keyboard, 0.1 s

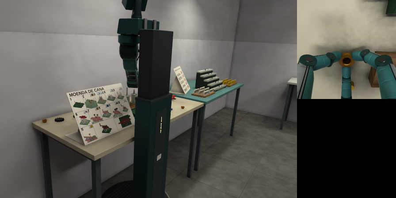R -16 554 1896, 0 100 0, -93 0 -38, 24, tips 0 -20 151, 18 10 151, -17 10 152. Base. Camera 576, 1 27 96, 100 -4 0

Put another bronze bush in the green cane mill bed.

> x16 thumb 0 2 -1 index -2 0 -2 middle 1 -1 -2
